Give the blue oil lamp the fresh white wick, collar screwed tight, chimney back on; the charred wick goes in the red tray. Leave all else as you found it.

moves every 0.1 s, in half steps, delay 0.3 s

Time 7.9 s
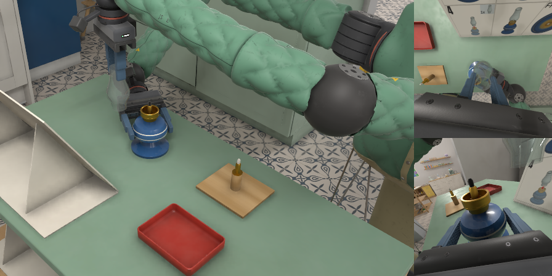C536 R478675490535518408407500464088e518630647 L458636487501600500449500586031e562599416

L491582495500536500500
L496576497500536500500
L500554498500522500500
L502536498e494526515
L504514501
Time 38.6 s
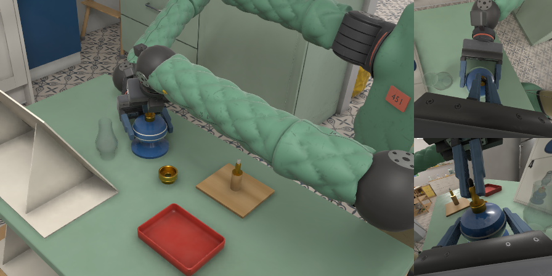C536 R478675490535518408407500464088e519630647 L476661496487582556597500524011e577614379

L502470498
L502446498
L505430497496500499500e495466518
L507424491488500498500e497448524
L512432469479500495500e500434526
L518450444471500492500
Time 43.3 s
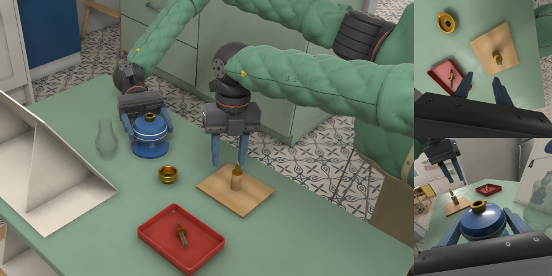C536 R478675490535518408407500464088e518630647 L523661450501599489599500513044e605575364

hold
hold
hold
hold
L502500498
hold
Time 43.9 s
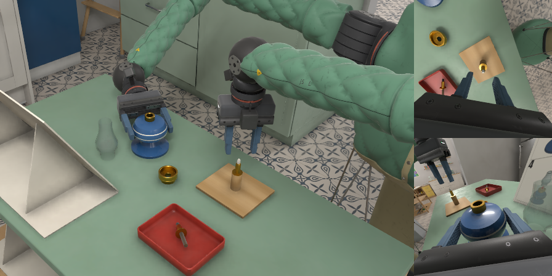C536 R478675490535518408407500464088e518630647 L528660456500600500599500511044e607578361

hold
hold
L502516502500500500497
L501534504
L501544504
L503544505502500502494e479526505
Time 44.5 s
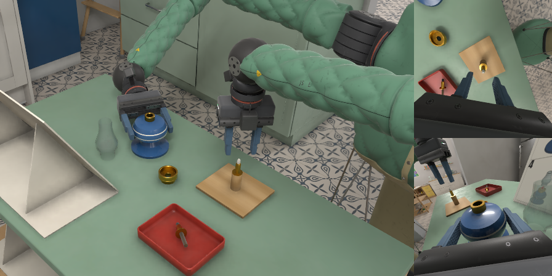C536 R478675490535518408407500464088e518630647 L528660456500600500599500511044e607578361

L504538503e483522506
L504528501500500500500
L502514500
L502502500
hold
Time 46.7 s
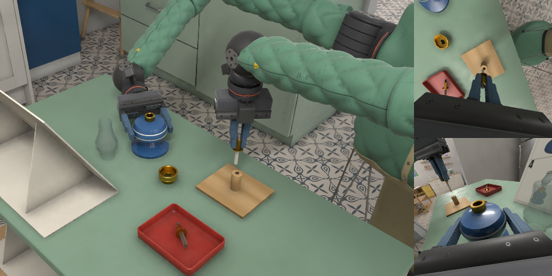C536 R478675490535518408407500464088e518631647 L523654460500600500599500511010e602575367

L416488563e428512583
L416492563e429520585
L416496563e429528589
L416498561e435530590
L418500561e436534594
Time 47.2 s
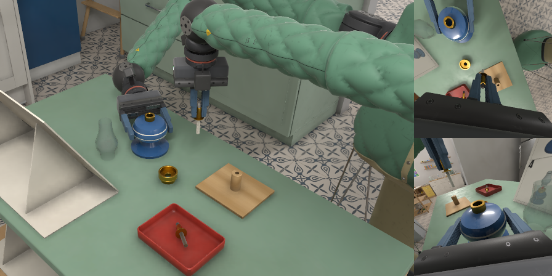C536 R478675490536518408407500464088e518630646 L503648475501600500599499511010e588576383

L432502551e448532581
L450500537
L473500518
L493498503
hold
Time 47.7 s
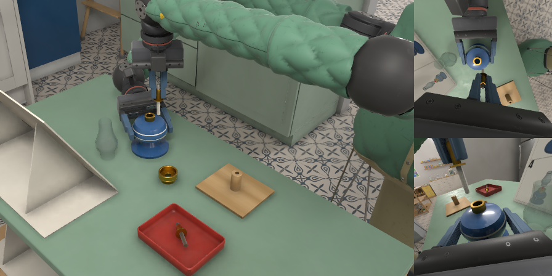C536 R478675490535517408407500464088e518630646 L478649493501600500599499511010e571582409

hold
L504498501
hold
hold
L504496501
hold
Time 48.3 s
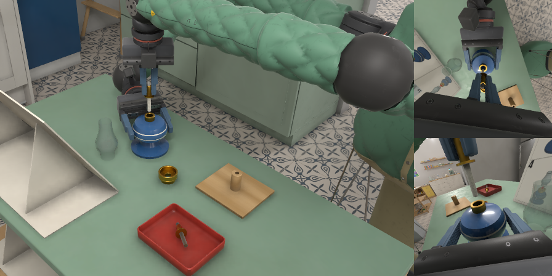C536 R478675490535517408407500464088e518630647 L476649495500600500599500511010e570582410

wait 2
L504510499
L504526499
L504542499
L502552498
L502546498e484530510
L504532501
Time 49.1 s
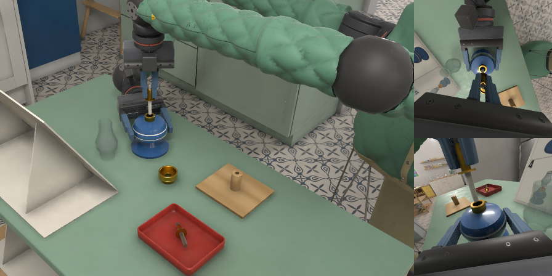C536 R478675490535517408407500464088e518630647 L476652495501600500599499511010e570584409

L504514501
hold
hold
L502498500500500500530
hold
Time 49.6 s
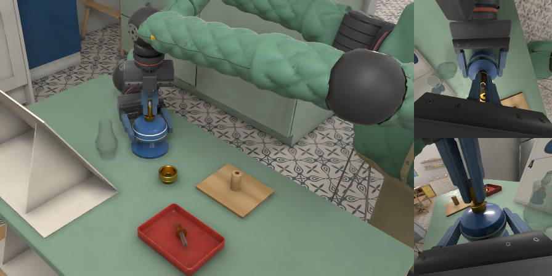C536 R478675490535517408407500464088e518630647 L476663495500600500599500511010e568588409

hold
L504498499
hold
hold
L502482500
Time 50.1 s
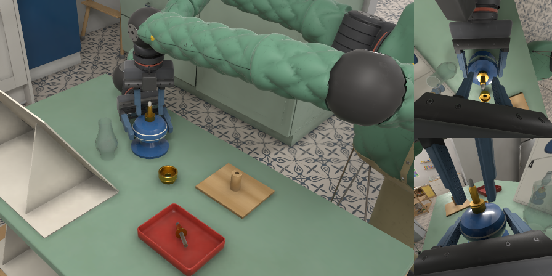C536 R478675490535517408407500464088e518631647 L476663495500600500599500511040e568589409

L502456500500498500500
L508438489500498500506
L516434470500498502500
L524456445500496500517e521484467
L533498426e524500447
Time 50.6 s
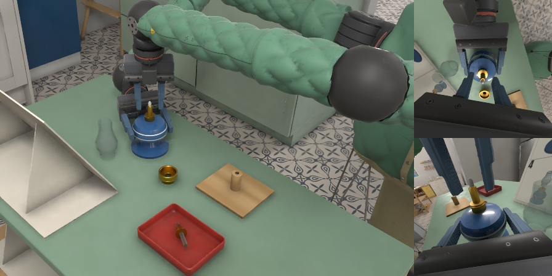C536 R478675490535517408407500464088e518630647 L476657495501600500599499511040e569587409

L536534418500498500510e524520435
L536550420500498500500e521530436
L533562428500498500500e516536444
L528572443500498500500e508542457
L522578457500496500500e500544470
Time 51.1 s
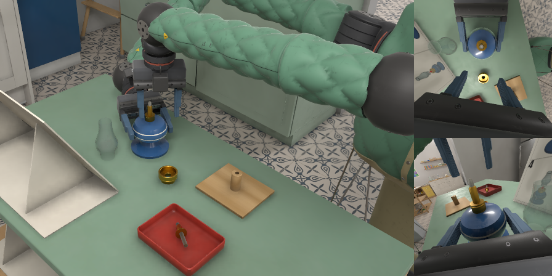C536 R478675490535517408407500464088e518630647 L484656477500600500599500514067e577583395

L514566474
L506540489500498500503
L505518497
hold
hold
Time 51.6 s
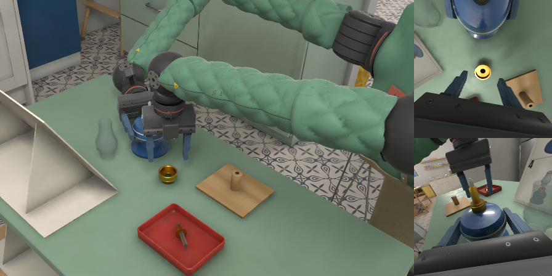C536 R478675490535517408407500464088e519630647 L489676465500600500599500516067e581592382

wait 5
L502496500
hold
hold
hold
L502522500500500500491
L502546500500500500490
L502550498
L502536498e484526510
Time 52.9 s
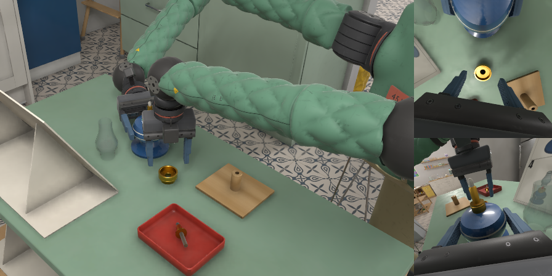C536 R478675490535517408407500464088e518630647 L489676465500600500599500517070e581592382

L502520500
hold
hold
hold
L504496499
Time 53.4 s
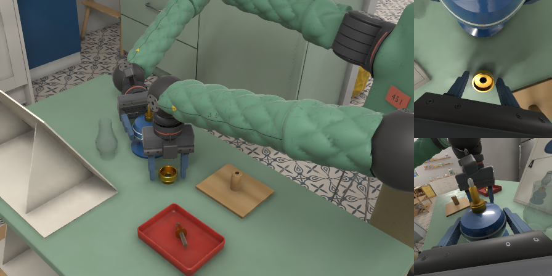C536 R478675490535517408407500464088e519630647 L489687465500600500599500516060e579597382

hold
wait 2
L502498500500500500472
hold
L502496498
L502496498
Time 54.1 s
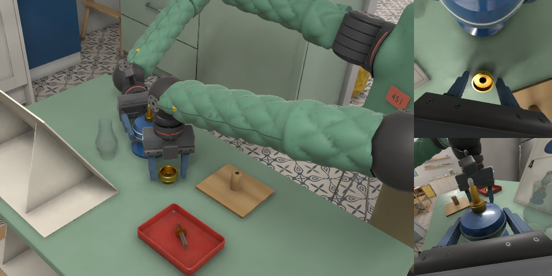C536 R478675490535517408407500464088e518630647 L489687465500600500599500516060e579597382

L502484500500498500500
L502460500500492500500
L499434508500486502500
L495416521500486500500e494466529
L489412537500486500500e486464544
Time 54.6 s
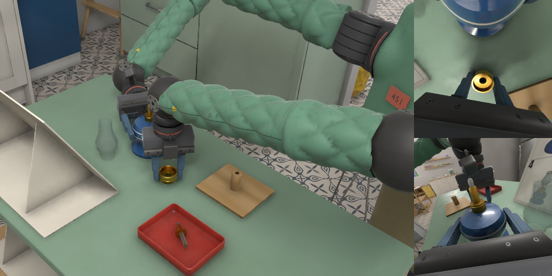C536 R478675490535517408407500464088e519630647 L489686465500600500599499517044e579597382

L481414548500486500500e478470555
L478422557500486500500
L475426563500486500500
L474432567500486500500
L472440571500486502500
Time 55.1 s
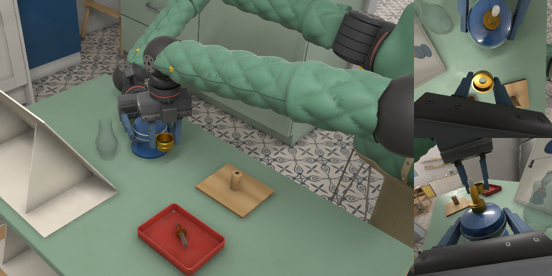C536 R478675490535517408407500464088e518630647 L486666472500600500595500530044e579586389

L474460567500486502500e466496580
L480492552500486500500e471506564
L490506531500488500500
L498504512
hold
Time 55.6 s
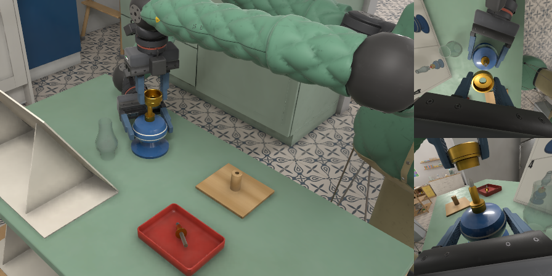C536 R478675490535517408407500464088e518631647 L478650491500600500590500543044e573580407

hold
hold
L502506500
L502516500500498502500
L502526500
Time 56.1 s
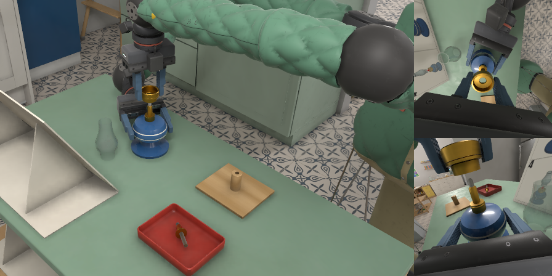C536 R478675490535517408407500464088e518630647 L476651495501600500588500548044e571580411

L502532500500496500500
L502534500
L502528498500498500500
L504522499
L504518499
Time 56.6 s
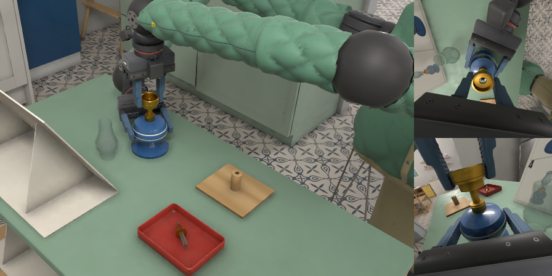C536 R478675490535517408407500464088e518630647 L476658495500600500587500549044e569584411

hold
L502500500
hold
hold
L502498500500546500500e489524506
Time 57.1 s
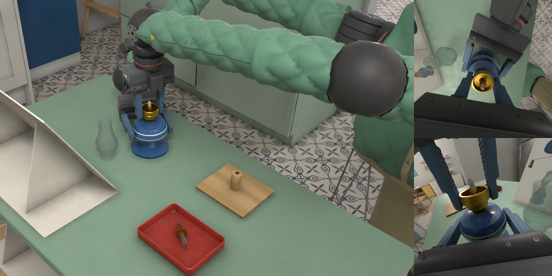C536 R478675490535517408407500464088e518630647 L476664495500600500587500550044e568586410

L502498500500592500500
L502498500502610500500e484548496
L502498498502610500500
L502498500500608500500e484546502
L502498500500608500500
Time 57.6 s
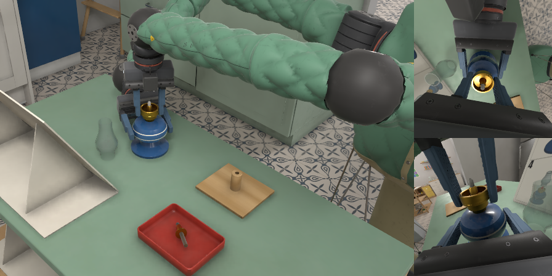C536 R478675490535517408407500464088e518630647 L476664495500600500600500497044e568590408

L502498500502612500500e486542502
L500498500502610500500
L500498500500610500500e487538506
L500498500500612502500
L500498500502610502500e489534505
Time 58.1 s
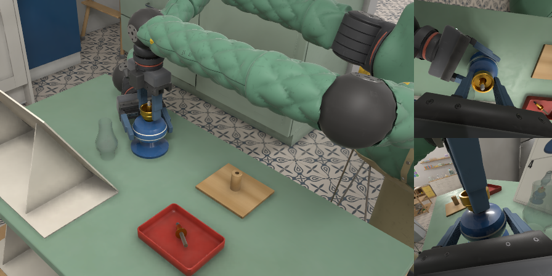C536 R477675490535517408407500464088e518630647 L476664495500600500557500418044e566597406

L500498500502610500500
L500496502500610500500e488534510
L502496502500608500500
L502498502502612500500e491528509
L502496502502612500500
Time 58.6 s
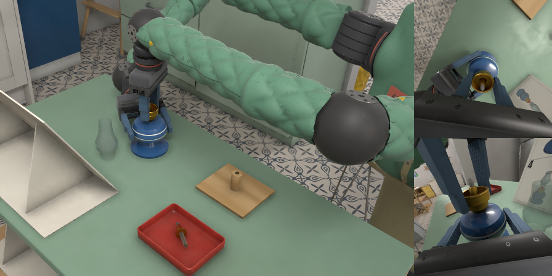C536 R477675491535517408407500464088e518630647 L476664495500600500457500410044e565604404

L502496502502610500500
L502496502502608500500e491530509
L502496502502610500500
L504496503500610500500e490524513
L504496503500610500500
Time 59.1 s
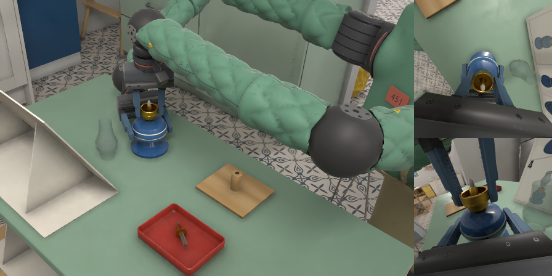C536 R477675491535517408407500464088e519631647 L476664495500600500400500492044e564610403

L504496503500608500500e492524511
L504496503500612500500e492520513
L504496503500612498500
L504496503500612498500e494520511
L504496501500612500500
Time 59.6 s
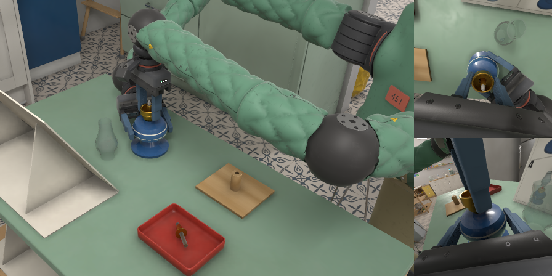C536 R478675491536518408407500464088e519630647 L476664495499600500442500582044e563614403

L504496501500610500500e492516513
L504494501500602500500
L504494501500562500500
L504494501500522500510
hold
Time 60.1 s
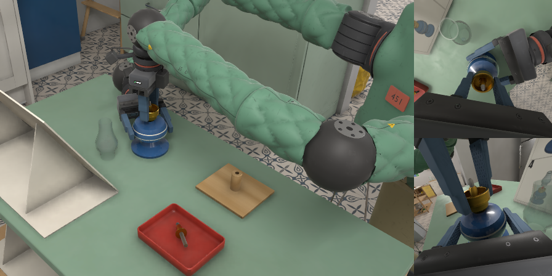C536 R478675491535517408407500464088e519630647 L476664495500600500542500591044e563617403

hold
hold
L502498498500492500500
L502498498500454500500e494502513
L502498498500412500500
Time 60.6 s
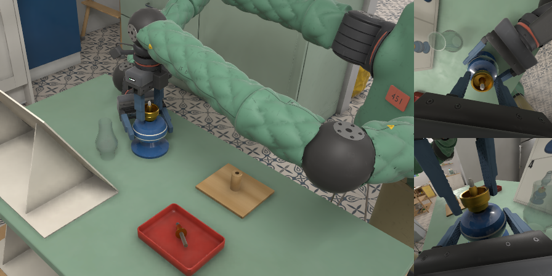C536 R478675491535517408407500464088e518630647 L476664495500600500558500581054e563618403

L502496500500392500500e499496510
L502496500500390500500
L502496500500390500500e496496512
L504498499500394500500
L504496499500392500500e496494512
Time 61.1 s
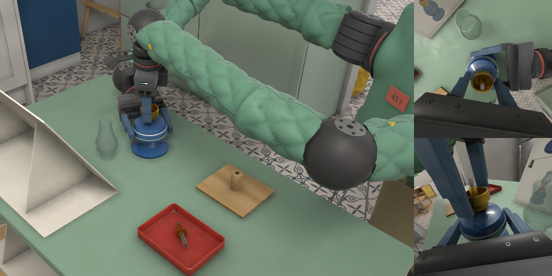C536 R478675491535517408407500464088e518630647 L476664495500600500495500600054e563617403

L504496501500390500500
L502496500500392500500e496494514
L502498498500394500500
L502496498500390500500e496490514
L504496501500390500500
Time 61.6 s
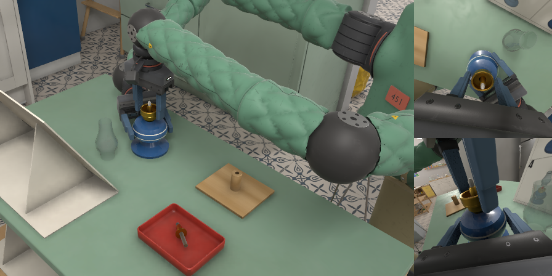C536 R478675490535517408407500464088e518631647 L476664495500600500412500547054e564613403

L502494500500392500500
L502496498500392500500e493492517
L502496498500392500500
L504496501500390500500e496490516
L504498501500392500500
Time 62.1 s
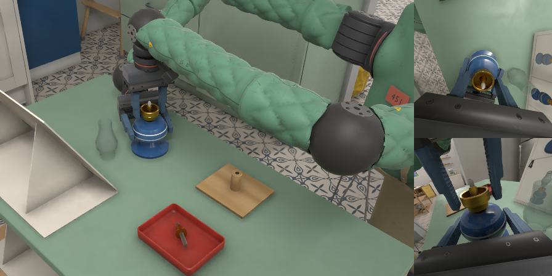C536 R478675490535517408407500464088e518630647 L476664495500600500415500447054e564609403

L504496501500390500500e495488518
L502496498500392500500
L502496498500390500500e497484518
L504496501500394500500
L504496501500400500500e495490518
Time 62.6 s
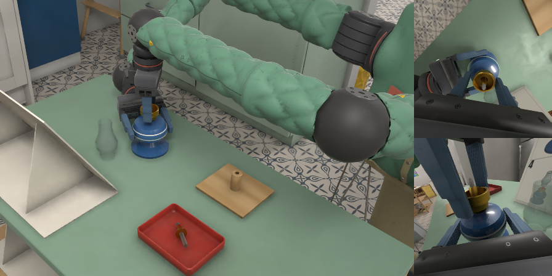C536 R478675490535517408407500464088e518630647 L476664495500600500504500400054e565603405

L502496500500436500500
L502496498
hold
hold
L502498500500500502478
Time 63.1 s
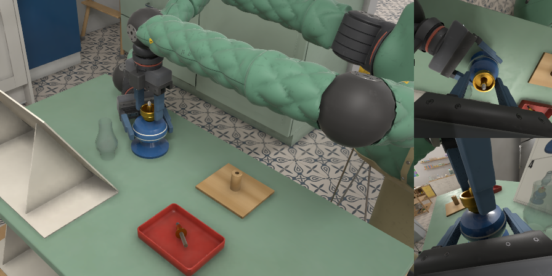C536 R478675490535517408407500464088e518630647 L476664495501600500575499433054e566597406

hold
hold
L504496499
hold
hold
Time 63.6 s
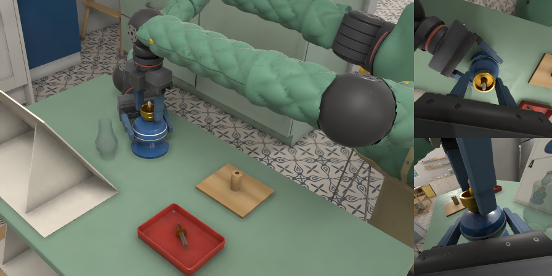C536 R478675491535517408407500464088e518630647 L476664495500600500575500433046e566597406

L502496500500508500500
L502496500500546500500e491522509
L502496500500588500500
L502496500500606500500e487538506
L502496500500608500500e489530508
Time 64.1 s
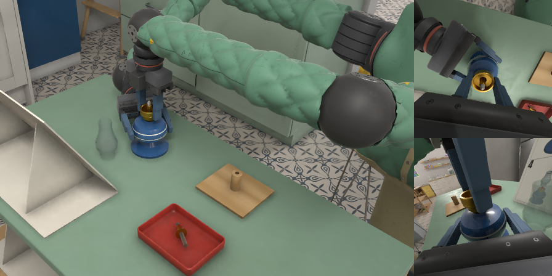C536 R477675491535518408407500464088e518630647 L476664495500600500564500423043e566598406

L502496500500610500500
L502496500500610500500e489536506
L502496500500612500500
L502496500500612500500e488530510
L502496502500610500500
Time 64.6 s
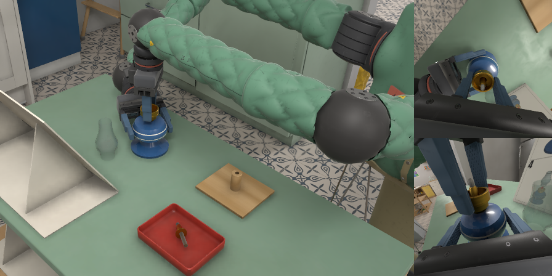C536 R477675491535517408407500464088e519630647 L476664495500600500477500403043e565603404

L502496502500612500500e490526513
L502496500500608500500
L502494502500608500500e490526513
L502494502502610500500
L502494502502612500500e493524509
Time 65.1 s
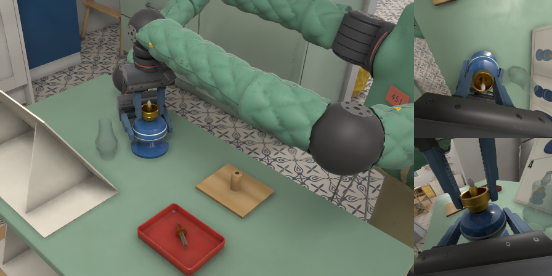C536 R477675491535517408407500464088e519630647 L476664495500600500404500472043e564609403

L502494500502610500500
L502494500500610500500e492518513
L502494500500612500500
L502494500500610500500e492520513
L502494500502610500500
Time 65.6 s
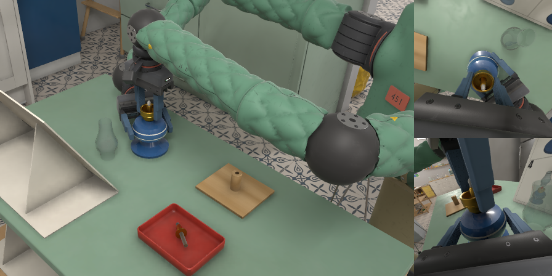C536 R477675491535517408407500464088e519630647 L476664495500600500435500576043e563614403

L504494501502610500500e492520511
L502494500500612502500
L502494500500600502500e492516513
L502494500500562500500
L502494500500522500510
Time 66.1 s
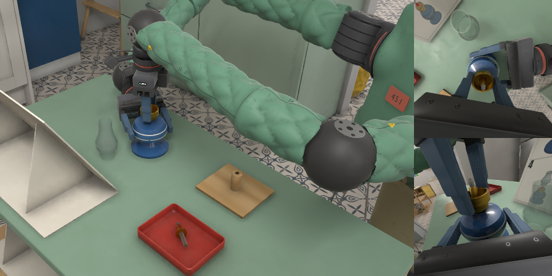C536 R478675491535518408407500464088e519630647 L476664495500600500523500597043e563617403

hold
R504496499
hold
L504496501500490500500
L504496501500452500500e496500512
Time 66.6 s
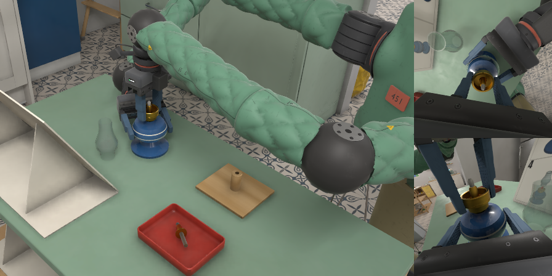C536 R478675491535518408407500464088e518630647 L476664495500600500559500581053e563618403

L502496498500412500500
L502496498500396500500e496496512
L502496500500392500500
L502496500500392502500
L504498499500390502500e497496510
